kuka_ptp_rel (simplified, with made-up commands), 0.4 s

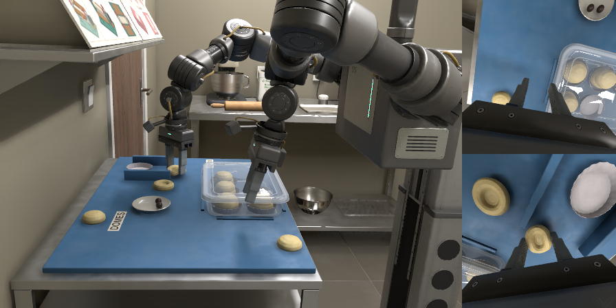R joints 105 5 -126 72 -61 24 -64, 617 -120 38, 0 0 -100, 67 -74 0, 46. L joints 116 30 -115 139 -70 -8 16, 432 212 94, 26 0 -97, 0 -100 0, 40. Torso joints 740. Base. Camera 531 1061 430, -6 -96 -28, -100 5 4

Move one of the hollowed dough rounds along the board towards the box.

R: PTP_REL {A1 3.19, A2 7.16, A3 1.87, A4 21.02, A5 1.08, A6 -7.85, A7 7.14}
R: GRIP(46.1)
L: PTP_REL {A1 -0.04, A2 0.19, A3 -0.03, A4 -0.09, A5 0.03, A6 0.00, A7 -0.27}
